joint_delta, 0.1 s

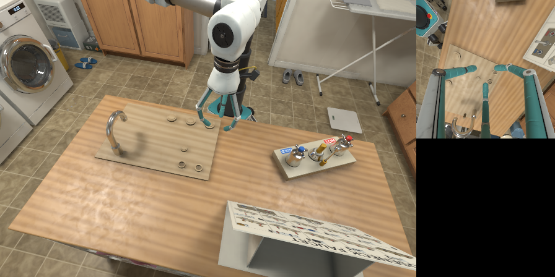R joints 73 105 -73 114 93 -88 76, 331 -625 202, 0 0 -100, 40 -91 0, 50, tips 0 -32 199, 28 16 199, -27 15 199. Torso joints 428. Base. Camera 571 -982 698, -36 47 -81, 75 66 5

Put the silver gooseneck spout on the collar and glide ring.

R493578483489521520582501t500500500i500500500m500500500 B500500500
